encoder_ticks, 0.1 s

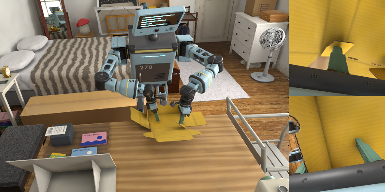R joints 104 24 -97 104 77 -67 -10, 444 -9 815, 2 25 -97, 100 3 3, 85. L joints 118 28 -106 82 95 -66 -35, 588 128 863, 9 -14 -99, -100 -3 -8, 0. Torso joints 408. Base. Camera 1683 -152 1767, -84 4 -54, 7 100 -3
3233,2316,943,3235,2919,1290,1935,85,3396,2361,842,2983,3126,1298,1647,0,408,0,0,2048

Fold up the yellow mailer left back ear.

3222,2311,941,3211,2941,1291,1913,85,3434,2449,869,3078,3145,1272,1651,0,408,0,0,2048
